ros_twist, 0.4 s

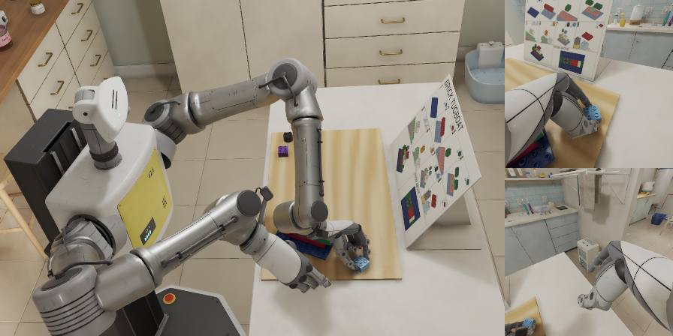R 601 -153 251, 37 43 -82, 76 -65 0, 33, tips 13 17 134, 16 85 135, 7 47 80, -11 43 71. L 660 63 28, 45 -27 -85, -52 -85 0, 14, tips 15 -29 134, 18 -71 135, 7 -47 78, -11 -43 70. Camera 791 -843 1216, -29 68 -68, 95 29 -11

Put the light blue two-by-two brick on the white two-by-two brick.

right_twist: {linear: {x: 0.001, y: 0.000, z: -0.001}, angular: {x: 0.00, y: 0.00, z: 0.00}}
right_gripper: {position: 0.033}
right_thumb: {thumb_x: 0.000, thumb_y: 0.000, thumb_z: 0.000}
right_index: {index_x: 0.000, index_y: 0.000, index_z: 0.000}
right_middle: {middle_x: 0.000, middle_y: 0.000, middle_z: 0.000}
right_ring: {ring_x: 0.000, ring_y: 0.000, ring_z: 0.000}
left_twist: {linear: {x: -0.051, y: 0.019, z: 0.118}, angular: {x: -0.02, y: 0.01, z: 0.19}}
left_gripper: {position: 0.000}
left_thumb: {thumb_x: 0.006, thumb_y: -0.029, thumb_z: -0.016}
left_index: {index_x: 0.007, index_y: 0.025, index_z: -0.016}
left_middle: {middle_x: 0.000, middle_y: 0.000, middle_z: -0.010}
left_ring: {ring_x: 0.000, ring_y: 0.000, ring_z: -0.007}
